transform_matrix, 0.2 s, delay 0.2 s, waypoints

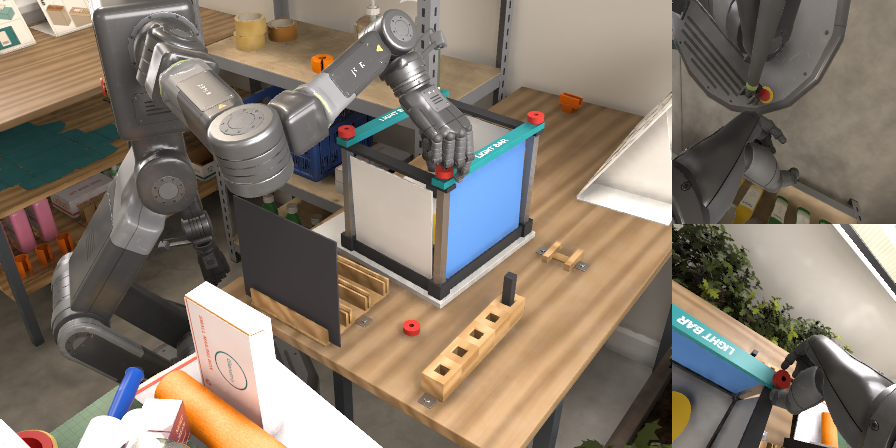R 386 -485 1069, 1 -2 -100, 44 -90 2, 21, tips 15 21 124, 15 72 125, 6 43 74, -10 40 65, -21 38 59. L 55 309 388, 14 72 -68, -8 69 72, 27, tips 15 -17 124, 15 -76 126, 7 -44 74, -10 -40 66, -21 -39 59. Base. Camera -68 -1364 1629, 24 79 -56, 95 -32 -5
right matrix: 0.897 0.442 0.009 0.386 0.442 -0.897 -0.020 -0.485 -0.001 0.022 -1.000 1.069; gripper: 0.021; thumb: 0.015 0.021 0.124; index: 0.015 0.072 0.125; middle: 0.006 0.043 0.074; ring: -0.010 0.040 0.065; little: -0.021 0.038 0.059
left matrix: -0.987 -0.081 0.139 0.055 0.045 0.690 0.722 0.309 -0.154 0.719 -0.678 0.388; gripper: 0.027; thumb: 0.015 -0.017 0.124; index: 0.015 -0.076 0.126; middle: 0.007 -0.044 0.074; ring: -0.010 -0.040 0.066; little: -0.021 -0.039 0.059
base: 0.000 0.000 0.000

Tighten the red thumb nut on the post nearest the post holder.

right matrix: 0.502 0.865 0.018 0.384 0.865 -0.502 -0.004 -0.485 0.005 0.017 -1.000 1.068; index: 0.015 0.072 0.126; little: -0.021 0.039 0.059
left matrix: -0.987 -0.081 0.138 0.055 0.045 0.691 0.722 0.309 -0.154 0.719 -0.678 0.388; index: 0.015 -0.075 0.126; ring: -0.010 -0.040 0.065
